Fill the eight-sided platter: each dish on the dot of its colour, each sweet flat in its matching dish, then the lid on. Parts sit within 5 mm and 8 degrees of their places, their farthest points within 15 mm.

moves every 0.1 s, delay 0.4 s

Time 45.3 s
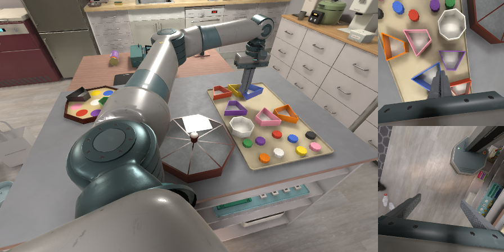C543 R632564188500600500453500588128e592493113 L561611423500600500402500481002e482551392 E562544

L416499512500463500500
L416499511500463500500
L415498511500463500500
L415498511500463500500
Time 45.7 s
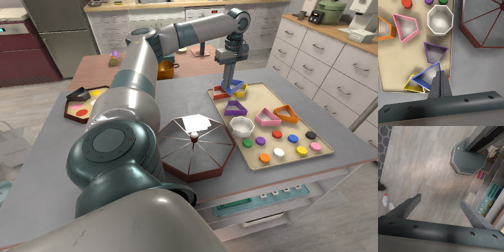C544 R632564188500600500453500588128e592493113 L539609426500600500410500456002e462552390 E562544

L415498512500463500500
L416499512500463501500
Re501499502 L416499512500463501500e455503475
L416498512500463501500e458504475
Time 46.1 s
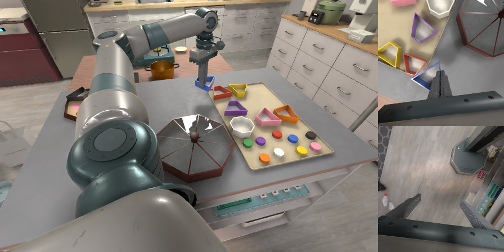C544 R632564188500600500453500588128e593493113 L511609430500600500436501423002e439552385 E562544

L416498511500463500500e461505475
L415499511500463500500e465503475
L415499511500463500500e469502477
L415498512500463501500e473502479
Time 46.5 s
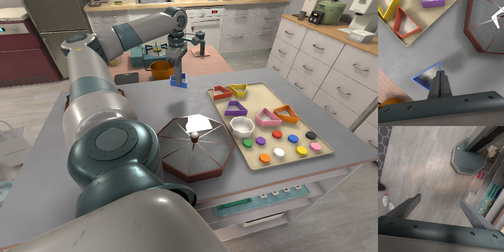C544 R633564188500600500453500588128e593493113 L484609434500600500474500403002e422552377 E562544

L416498512501464501500
L416498512501464501500
L416498511501466501500
L416499511500471501500
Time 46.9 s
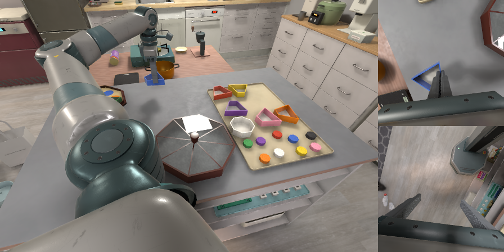C544 R633564188500600500453500588128e593493113 L456609438500600499517499401002e410554368 E562544

L419499511501478501500
L430503510501487501500
L443508508
L462515505501498501500
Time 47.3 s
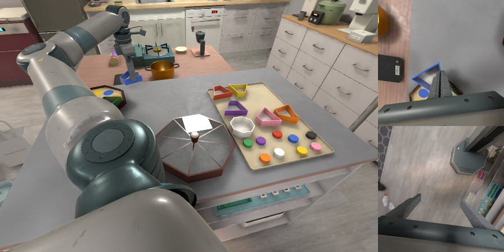C544 R633563189500600500453500588128e593492113 L428608443501600499555499416002e403553363 E562544

L478519502
L490516501
hold
hold
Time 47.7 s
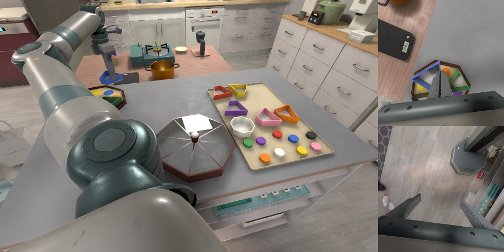C544 R633563189500600500453500588128e593492113 L406609446501600500570499429002e403552362 E562544

hold
hold
hold
hold
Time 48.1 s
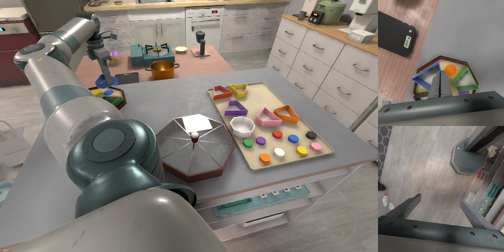C544 R633563188500600500453500588128e593492113 L398615447500600500571500430002e403553362 E562544

L501498498
hold
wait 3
L500503499
L500508499
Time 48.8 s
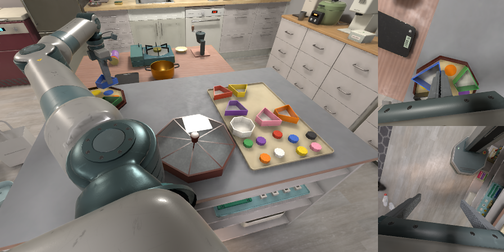C544 R633563188500600500453500588128e593492113 L399615447500600500571500429002e403553362 E562544

L499512498
L499514497
Re500499500 L498514496e498508498
L498514495
L499513496
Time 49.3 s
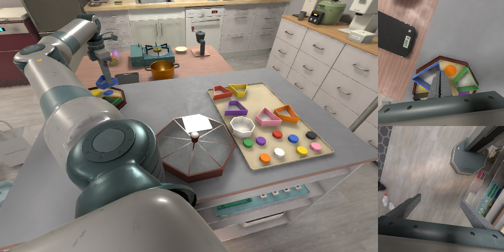C544 R633563189500600500453500588128e593492113 L399616447500600500571500429002e403554362 E562544

L499512497
L500510498
L500508499
hold
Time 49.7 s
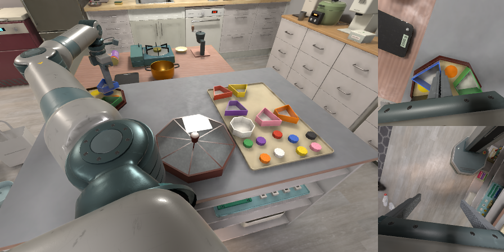C544 R633563189500600500453500588128e593492113 L398622446500600500571500429002e402556361 E562544

hold
hold
hold
L499499499500500500510
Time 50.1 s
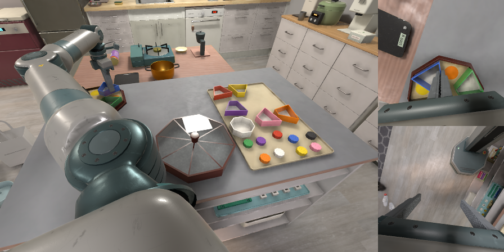C544 R633564189500600500453500588128e593492113 L398626446500600500571500429002e401557361 E562544

hold
hold
hold
L500493498
L500483498
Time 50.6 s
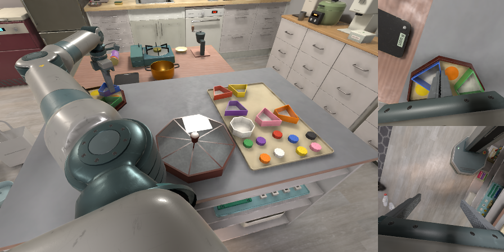C544 R633564189500600500453500588128e593492113 L398627446500600500571500429007e401558361 E562544

L503471498
L509461498
L523463498500501500500
L540472498500503500500
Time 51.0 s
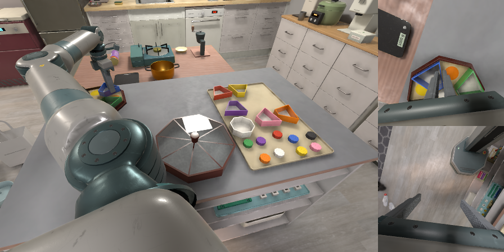C544 R633564189500600500453500588128e593492113 L398627446500600500571500429012e402558361 E562544

L559484497500506500500
L574492496500509500500
L582497495499511500500e515502512
L586498495499512500500e520503517
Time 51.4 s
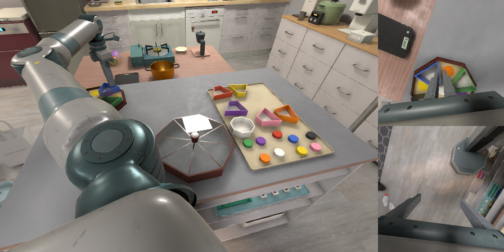C543 R633564189500600500453500588128e593492114 L401616446500600500571500429012e401555361 E562544

L587498495499513500500
L588498495500513499500
L588498495500513499500
L588499495500513499500
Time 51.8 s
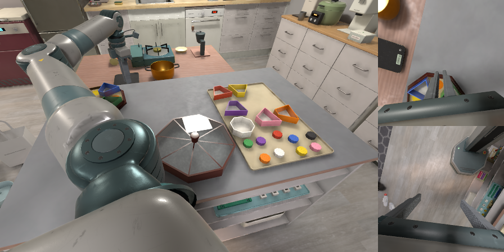C543 R633564189500600500453500588128e593492114 L427613445499600500563501422012e403554363 E562544

L588499495500513499500
L588499495500513499500
L588498495500513499500
L588498495500513499500
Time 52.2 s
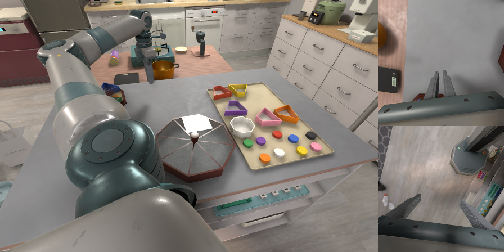C544 R633563189500600500453500588128e593492113 L452612444499600500552500415012e412554370 E562544

L587499495500513500500
L587499495500513500500e563497523
Re501497500 L588498495500514499500e567496521
L588498496500514499500e571495517
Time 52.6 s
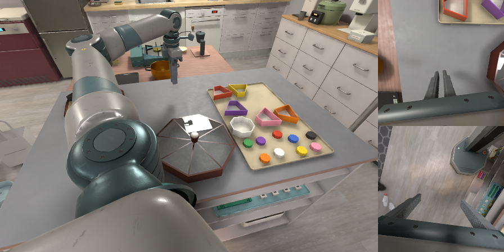C544 R633563188500600500453500588128e593492113 L485612443499600500537500407012e426553379 E562544

L588498496501513499500e575496515
L587498496501513500500
L587498495501512500500
L586498495501510500500
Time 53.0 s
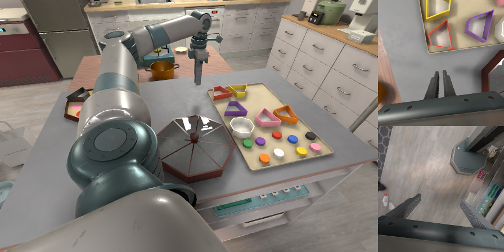C544 R632564188500600500453500588128e593493113 L510613442499600499525500403012e446553387 E562544

L579502495
L567508496501504499500
L548515497
Re502500502 L529521498e534507494
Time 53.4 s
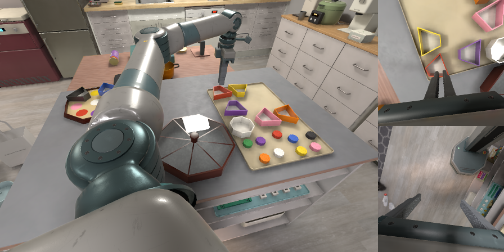C544 R632564188500600500453500588128e592492113 L539613442499600499510499400012e471551391 E562544

L514521499
L505514499
hold
hold
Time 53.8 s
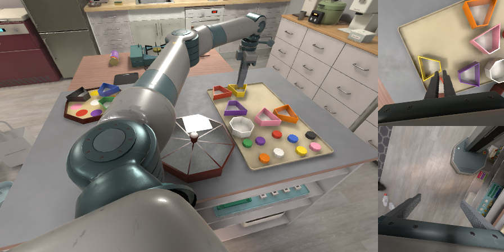C544 R632564188500600500453500588128e592492113 L562615441499600500504500400012e494552390 E562544

hold
hold
hold
hold
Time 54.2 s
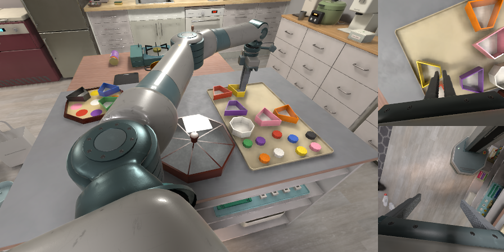C544 R632564188500600500453500588128e592492113 L566621441500600500503500400012e498554389 E562544

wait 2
L498504499
L498510499
L498515499
L499516500
L499514500
L500511499
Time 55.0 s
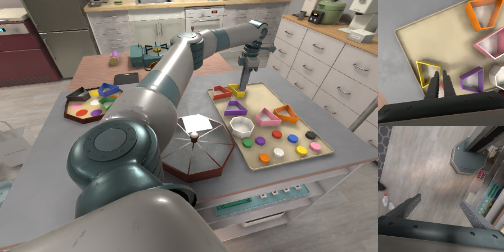C544 R632564188500600500453500588128e592492113 L566621441500600500503500400012e497554389 E562544

hold
L500503499
hold
L499499499500500500496
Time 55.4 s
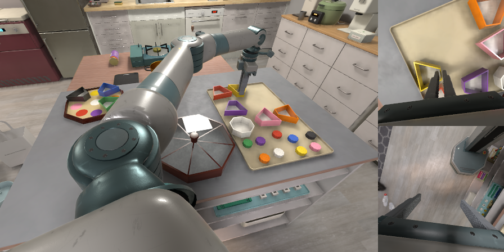C544 R632564188500600500453500588128e592492113 L566627441500600500504500400012e497556389 E562544

hold
hold
L499499499500500500497
hold
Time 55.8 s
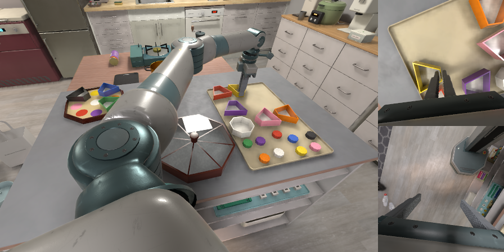C544 R632564188500600500453500588128e592492113 L566628441500600500504500400012e498557389 E562544

hold
hold
L500499499500500500497
hold
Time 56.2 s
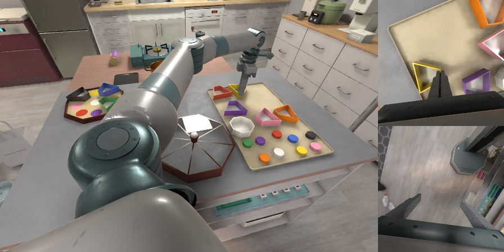C544 R632564188500600500453500588128e592492113 L566628441500600500504500400002e498557389 E562544

hold
L499499499500500500504
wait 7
L499489499
L499477499
L498460499
L494450499
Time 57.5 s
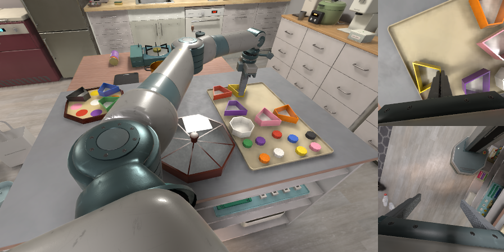C544 R632564188500600500453500588128e592492113 L566628441500600500504500400002e498557389 E562544

L482452499e487479503
L467462499500499500500e470483505
L447477500500498500500e447491506
L430489500500497500500e433499506
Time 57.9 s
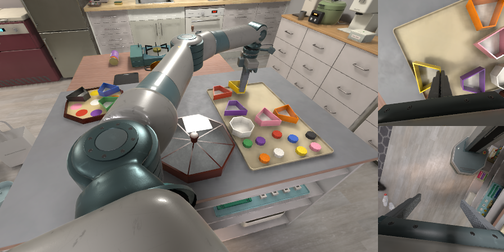C544 R632564188500600500453500588128e592492113 L566620441500600500504500400002e497555389 E562544

L419495500499496500500e425501502
L414498500499495500500
L413499499499495500500
L412499499499494500500
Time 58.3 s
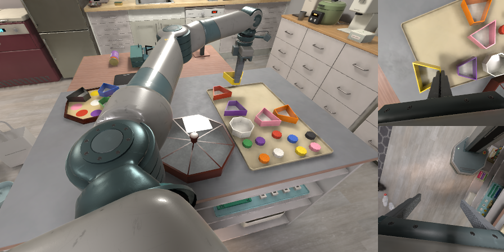C544 R632564188500600500453500588128e592493113 L557610441500600500504500400002e488549391 E562544

L412499499500494500500
L411499499500494501500
L412498499500495501500
L412498499500495501500
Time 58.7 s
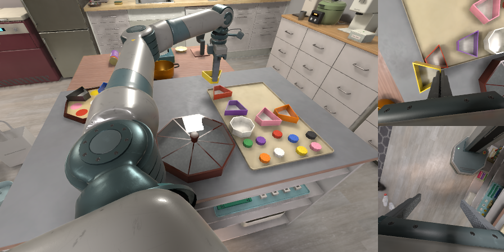C544 R632563188500600500453500588128e592492113 L527608441500600500510500401002e462550390 E562544

L412498499500495500500
L412498499500494500500
L412498499500494500500
Re502500501 L412498499500494500500e456505472
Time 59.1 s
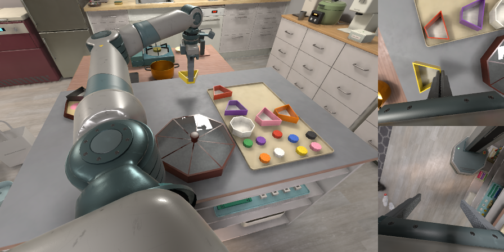C544 R632563188500600500453500588128e592492113 L498608441500600500516500401002e438552385 E562544

L412498500500495501500e460505472
L412499500500495501500e465508473
L412500499500494501500
L412499499500494501500
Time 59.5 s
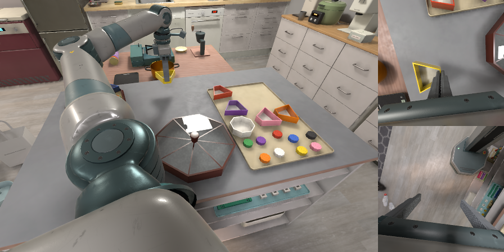C544 R633563188500600500453500588128e593492113 L472608441500600500522500402002e420553375 E562544

L412498499500494501500
L412498499500495501500
L412498499501495500500
L412499499501495500500
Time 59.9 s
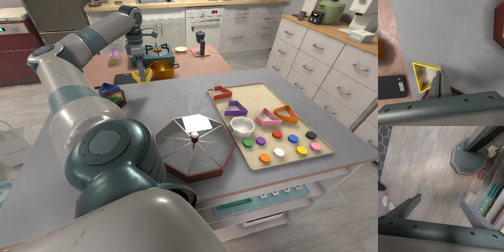C544 R633564189500600500453500588128e593493113 L440609441500600500529500404002e407555366 E562544

L413499500501496501500
L415499500500497501500
L426503499
L439507499
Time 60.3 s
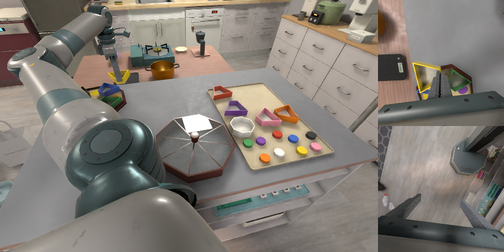C544 R633564189500600500453500588128e593493113 L415609441500600499534499406002e400555359 E562544

L459515499501499502500
L476519500
L489516500
hold
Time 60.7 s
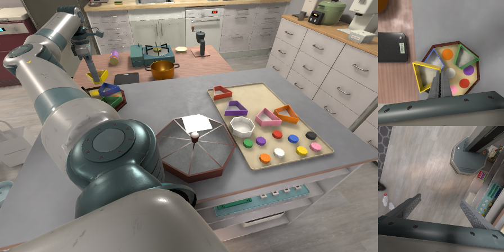C544 R633564189500600500453500588128e593493113 L385609441501600499538498407002e399553359 E562544

hold
hold
hold
hold
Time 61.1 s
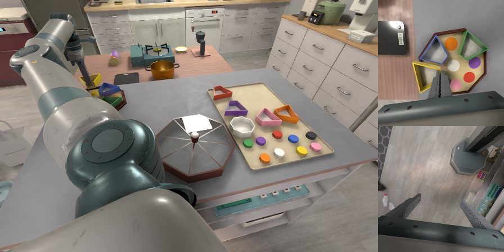C544 R633564189500600500453500588128e593493113 L376615441500600499539500408002e401554360 E562544

hold
hold
L501499498
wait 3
L500503499
L500508499
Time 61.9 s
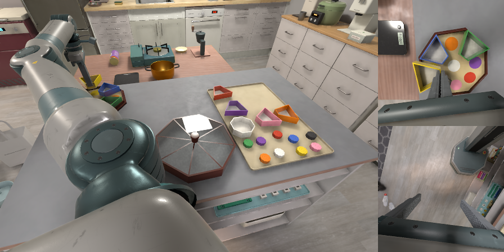C544 R633564189500600500453500588128e593493113 L376616441500600500539500408002e401554360 E562544

L501512498
L501514497
L501514495
L501514495
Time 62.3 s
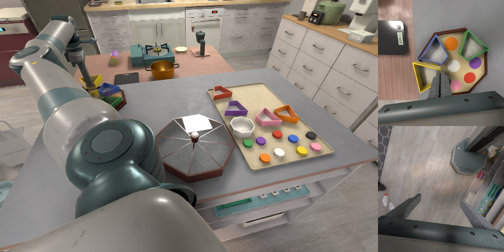C544 R633564189500600500453500588128e593493113 L376616441500600500539500408002e401554360 E562544

L501513496
L500512498
L500510498
L500508499
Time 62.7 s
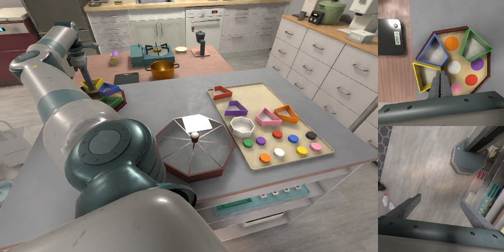C544 R633564189500600500453500588128e593493113 L377621440500600500539500408002e400557359 E562544

hold
hold
hold
hold
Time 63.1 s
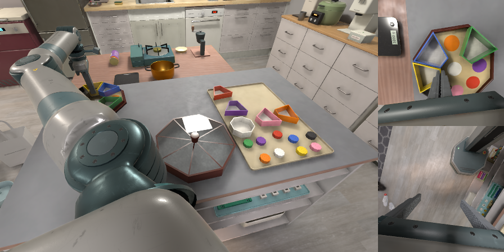C544 R633564189500600500453500588128e593493113 L377626440500600500539500408002e399559358 E562544

L499499499500500500510
hold
hold
hold
L500493498
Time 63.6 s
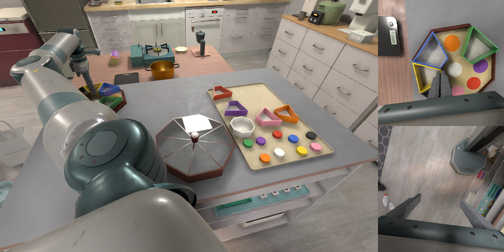C544 R633564189500600500453500588128e593493113 L377627440500600500539500408002e399560358 E562544

L500484498
L503472498
L508463497
L520463493500501500500
L535472489500503500500e486498483
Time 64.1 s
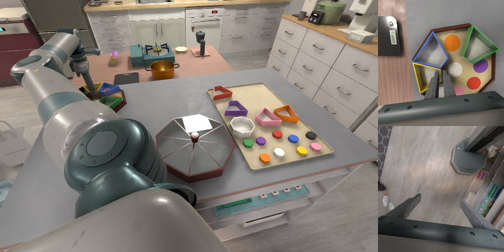C544 R633564189500600500453500588128e593493113 L377627440500600500539500408012e399559358 E562544

L552483484500505500500e484506482
L567491480500508499500
L577496478500511499500
L582499476500513499500
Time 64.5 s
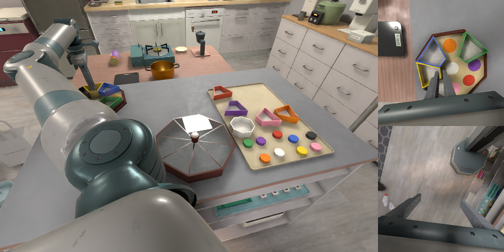C544 R633564189500600500453500588128e593493113 L379618440500600500539500408012e398556357 E562544

L584499475500514499500
L584499475499515499500
L584499475499515499500e507505508
L584500475499515499500e513504516
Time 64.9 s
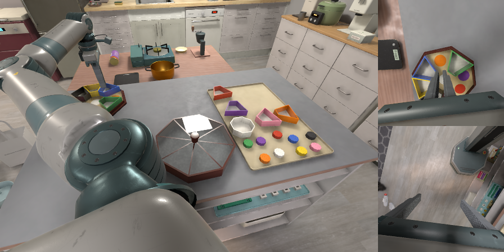C543 R633564189500600500453500588128e594493114 L399613435499600500531501405012e392558351 E562544

L584500475499515498500e516502519
L584499475499515498500e520498523
L584499475499515499500e524497526
L584499475499515499500e528496529
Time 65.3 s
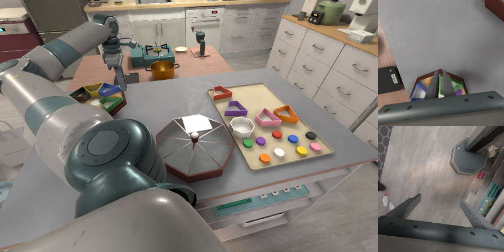C543 R633564189500600500453500588128e593493114 L423613428499600501517501401012e392559351 E562544

L584499476499515499500e533495532
L583499476500515499500e538493534
L583499476500515499500e543492535
L583499476500515499500e548491536
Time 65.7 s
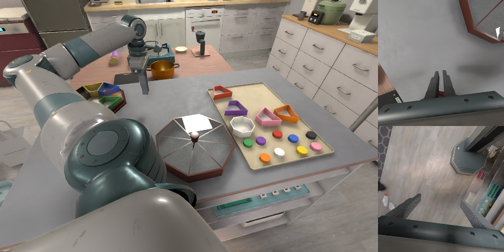C543 R633563189500600500453500588128e593492114 L454612420499600500498500400012e398558357 E562544

L583499476499515499500e553491536
L582499475499515499500
L582499475500515499500
L582498476500515499500
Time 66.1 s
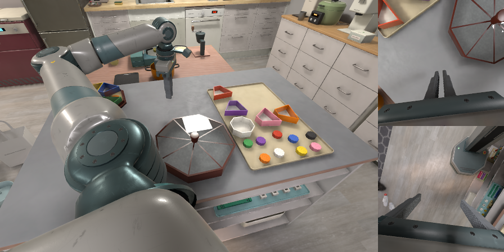C543 R633564189500600500453500588128e593493113 L478613413499600500483500401012e410557368 E562544

L582498476500515499500
L582499476500514499500
L581499476500512499500e576489519
L580499476500509499500
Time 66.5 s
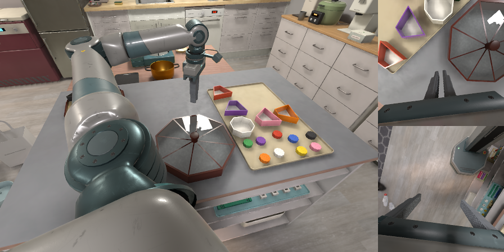C544 R633564188500600500453500588128e593493113 L508613405499600500465500406012e428553380 E562544

L573502478500506499500
L561508482
L545515486
L527521492
